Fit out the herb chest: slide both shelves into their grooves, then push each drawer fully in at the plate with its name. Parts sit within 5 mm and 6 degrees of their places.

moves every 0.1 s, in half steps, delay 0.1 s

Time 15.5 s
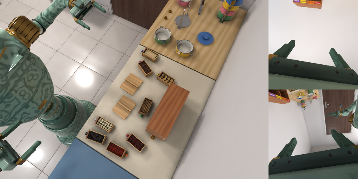C569 R401660271564507577423504564110e316709219 L454666406579508439562490578110e352703430

hold
B500502500
B502508499
B504516498
B505524498
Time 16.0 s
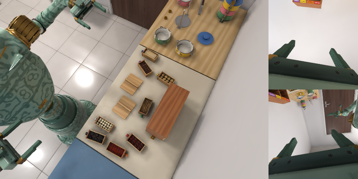C569 R402660272564506576423504564110e317709221 L455666407579507439562490578110e353703431

B507531497
B509538496
B510544496
B511549496
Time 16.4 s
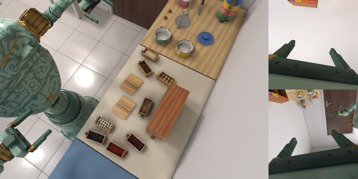C569 R411660283565506576424504565110e324709231 L465666417578508438563490577110e362703441

B512552495
B512555494
B512557494
B513558494
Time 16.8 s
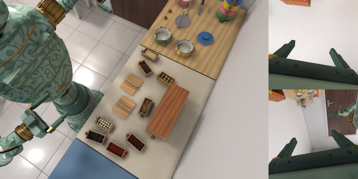C569 R425660300566507575425504566110e338709249 L482666434577508437564490576110e378703459

B513558495
B513556495
B512552495
B511548495
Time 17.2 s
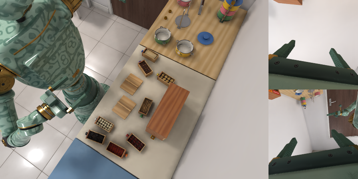C569 R442660318567507574426504567110e353709268 L500666451576508435565490575110e397703478

B510544496
B508538496
B507532497
B505524498
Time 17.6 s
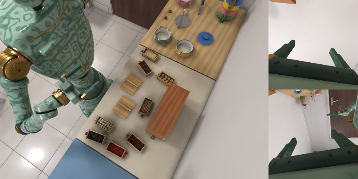C569 R453660331568507573427504568110e364709283 L514666464575508434566490574110e412703492

B504516498
B502508499
hold
hold
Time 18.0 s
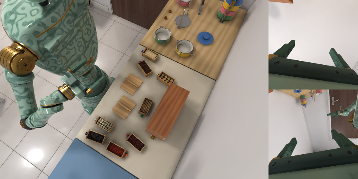C569 R457660335568507573427504568110e369709289 L518666467575508434566490574110e417703497

hold
hold
R503498501502500499500 L502500499498500501500
R503492503511500501500 L506498492490500501500
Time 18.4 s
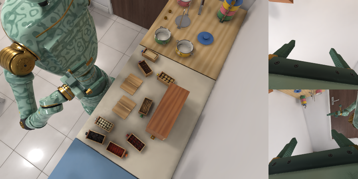C569 R457660335568507573427504568110e369709289 L518666467575508434566490574110e417703497

R508482504524500503500 L513496481476502504500
R516468505544500505500 L525496468454504509500
R526456502563500505500 L537496458435504515500
R530452494575500509500 L542496455425506521500
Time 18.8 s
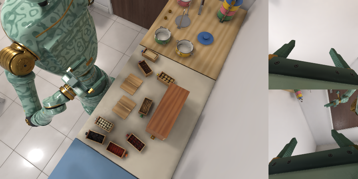C569 R459655336568490572427486567110e372713294 L522666462574494433568512573110e421707494

R530456484580498512500 L542500455421506524500
R530464471582498513500 L541506457421506528500
R532472462583500515500e533536599 L541512459422506532500
R536486455583500517500 L539522458421506536500
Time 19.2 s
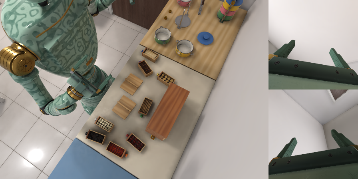C569 R466646331570457558430444544110e381723311 L531666452575470440563561548110e428718481

R536496455579500516500 L536528461428508536500
R524502469550500511500 L521518474455506523500e498508480
R507500489518500504500 L506506492484502508500e490486528
Le488476552
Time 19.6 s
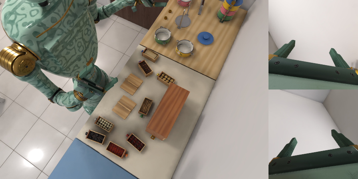C569 R472645323574443535436424513110e385728329 L537670445579462452549586513110e430723470

Re495500491 Le491478549
Re479496463
Re465490438 L501500497
Re460484429
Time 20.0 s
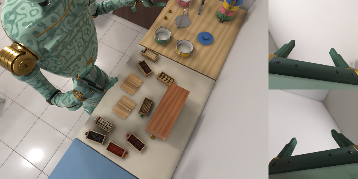C569 R472645324575443535436424512110e384727326 L537671446579462452549586513110e428719479

Re462478430
Re465476433
R501502497502500499460e470476442 L502502499497500503460
R516512478530500507460e482490477 L513520481474502517460
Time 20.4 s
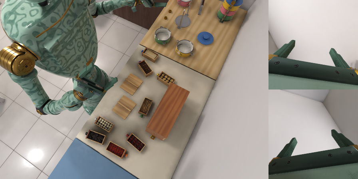C569 R472645324574443535436424512110e376723311 L537671445579462452549586513107e428719478

R532526456564500517460e486494490 L524540458446506535460
R538538450576500519460e482480464 L527550449436508542460
R535546453571500519460e483470449 L520554447440508541476
R534562455569502519500e493484473 L511564444443508544500
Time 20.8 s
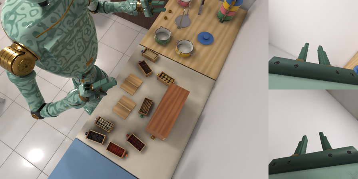C569 R479651315581442510445420476028e372720305 L542679437586466462526594477028e430716485

R534580457575506522500e501506508 L508578434443506550500
R534598462578508527500 L500588422445506556500
R529612474578508527500 L488594413447506557500
R520622485576510527500 L474598408452506558500
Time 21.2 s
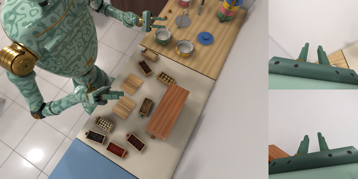C569 R486669306589461479457436436028e372720305 L542697421594486469491578438028e437716486

R513632496573512531500 L458600404457506561500
R505644509569514532500e499524580 L445604402463506561500
R494650521566516533500e493520589 L430610403469506561500
R485656532562518534500e491514595 L416614405475506559500
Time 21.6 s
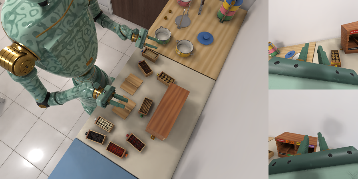C569 R489699306591499459461469414028e372726322 L532719400592518466461545419028e434723472

R475660544558518536500e489506601 L401616410481504559500
R463660554552520538500e487500601 L389616419488504559500
R453654562547520539500e488494599 L378610429495504554500
R444640567540520539500e490490577 L374600443501506548500
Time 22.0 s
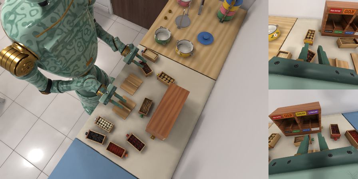C569 R483734316580540455453494412028e369728343 L510744381576550459447513417028e422725458

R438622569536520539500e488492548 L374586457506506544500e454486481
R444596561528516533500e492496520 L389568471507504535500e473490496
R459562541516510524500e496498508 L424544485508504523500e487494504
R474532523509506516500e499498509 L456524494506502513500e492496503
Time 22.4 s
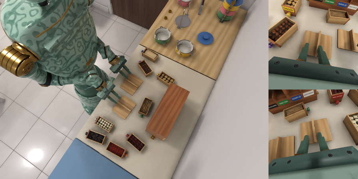C569 R471758329560569459442501418028e366726354 L485760372558571459442500418028e411722453

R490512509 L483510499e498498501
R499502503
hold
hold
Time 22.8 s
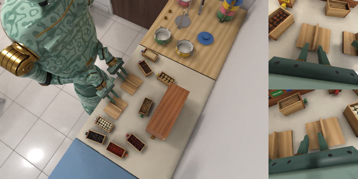C569 R469761331556573459441500419028e366726355 L481762372555574461442500419028e410722453

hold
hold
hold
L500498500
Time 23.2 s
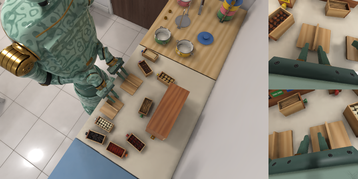C569 R469761331556573459441500419028e366726355 L481762372555574461442500419028e410722453

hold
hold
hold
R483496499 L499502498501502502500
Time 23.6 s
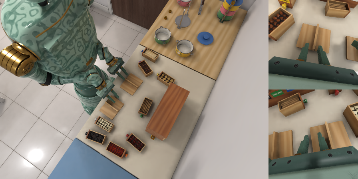C569 R469761331556573459441500419028e366726355 L481762372555574461442500419028e410722453

R461494498501500502500 L497508497
R431494495 L498516494501502502500
R413496493501500502500 L502520493
R424500493501502502500 L506522492501500502500
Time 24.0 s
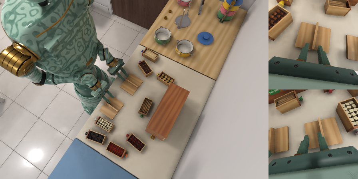C569 R458760330555573460441500419028e358724355 L481764371553575460441499420028e411722453

R450506495501502502500 L508522493
R476506497 L507518496
L506512498500500500472
L501506497
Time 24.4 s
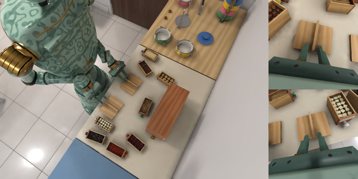C569 R449761330554574460440500420028e347720354 L482769370553575460441499420028e413723451

hold
hold
L502498499
L513482489497500499500e518508498
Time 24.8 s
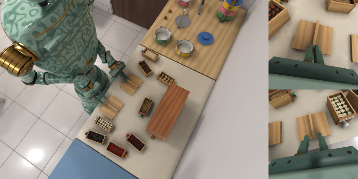C569 R449761329554574460440500420028e347720354 L483769370553575460441499419007e414723451

L530462477496498495500e535512491
L556444458492494488500e552518472
L577434441489492485500e570520458
L591438432488492483500e589518450
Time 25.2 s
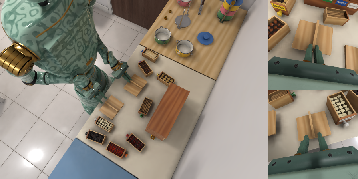C569 R449761330554574460440500420028e347720354 L491761363558570459443499418007e420726448

L595450431488492483500e589510443
L592458434489494485500e580502442
L581466444491494486500e572496449
L555478463495496491500
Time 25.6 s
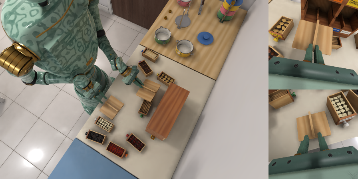C569 R449761329554574460440500420028e347720354 L511751348568560458448499415007e438728436

L529490480
L508496493497500499500
hold
hold
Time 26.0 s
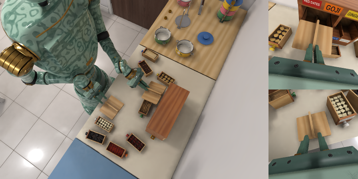C569 R449761330554574460440500420028e347720354 L517749344570557457449499414007e445727431

L501500502
hold
L503500497502500499500
L508502491
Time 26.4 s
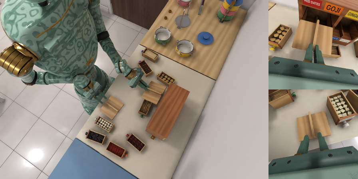C569 R449761330554574460440500420028e347720354 L517749345570557457449499414007e445727431

L511502490
L512500492
L509500495
L506502498
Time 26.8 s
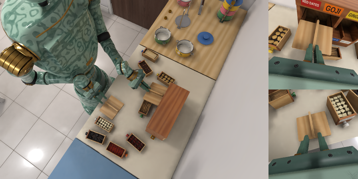C569 R449761329554574460440500420028e347720354 L520749342570557458449500414007e447727429

L504502499
hold
L504498499503500503500
L504492499505500509500
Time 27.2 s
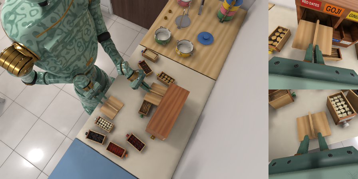C569 R449761330554574460440500420028e347720354 L520749342571557458449500414007e448727429

L505486496509500514500e518492479
L507484496509500516500e529492480
L505488496e521494487
Le507498496
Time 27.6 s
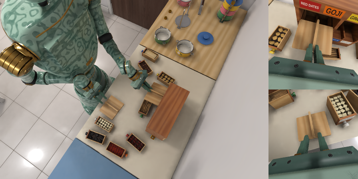C569 R449761329554574460440500420028e347720354 L522747341564566461449500414007e452725425

L498496501500500500500
hold
hold
hold
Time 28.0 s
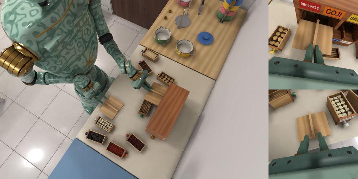C569 R449761329554574460440500420028e347720354 L522747341564567462448500414007e452725424

hold
hold
L497498499
hold
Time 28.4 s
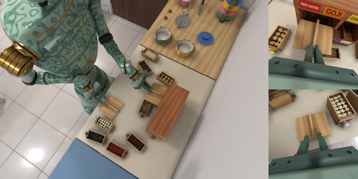C569 R449761329554574460440500420028e347720354 L522747341564567462449500414007e452725424

hold
hold
L509490497504498505500
L522482491506498513500e532484468
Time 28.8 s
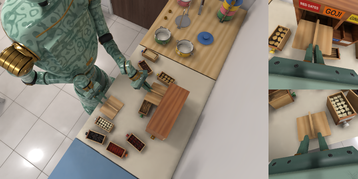C569 R449761330554574460440500420028e347720354 L522747341564567462449500414007e452725424

L535482480507500515500e556476465
L550488473506500511500e559470462
L559492468e556468458
L558494466e551466464
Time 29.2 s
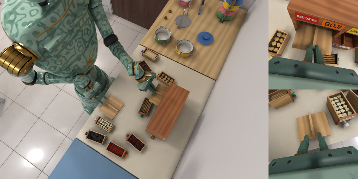C569 R449761330554574460440500420028e347720354 L530744336557575466449499414007e462720416

L555496469e547468470
L548496474
L537496479
L525496487
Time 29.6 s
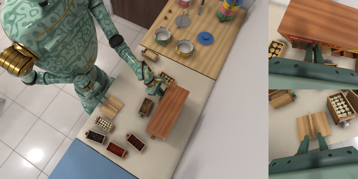C569 R449761329554574460440500420028e347720354 L541744330557575466449500414007e472713409

L513496494
L506498498500498500521
hold
hold
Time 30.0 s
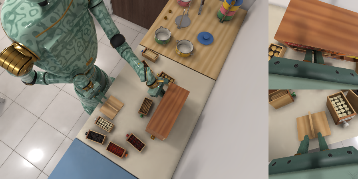C569 R449761330554574460440500420028e347720354 L544744328557575466449500414007e474710407

hold
hold
hold
hold
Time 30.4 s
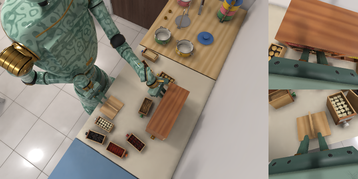C569 R449761330554574460440500420028e347720354 L544744329557575467449500414028e474711407

L501496497
hold
hold
hold
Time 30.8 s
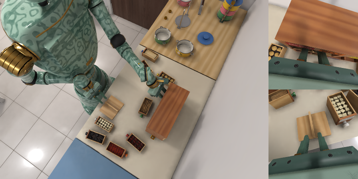C569 R449761330554574460440500420028e347720354 L544744329557575467449500414028e474711408

hold
R500502500 L489492506
R503508497 L472486518
R505514496502498499500e504506482 L450488548498500501500
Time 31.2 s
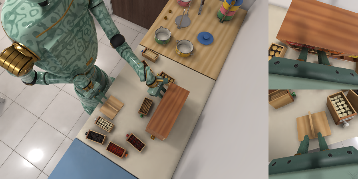C569 R449761329554574460440500420028e347720354 L543743329557575466449500414028e474711408

R507520496 L441494576500502500540
R508524493 L448506604500502500540
R508524493 L458518621500502500527e450548605
R507518496 L467526631502502499500e457538619
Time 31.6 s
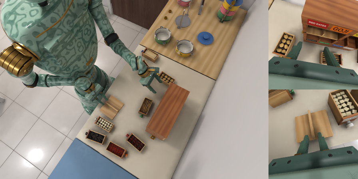C569 R451766328554574461441501419028e348721351 L531742347557575465448499415072e463721420

R504510499500500500472 L470528632502504499500
R502504499 L469528630
L469526630500502500500
R500500500 L471526630500504500500
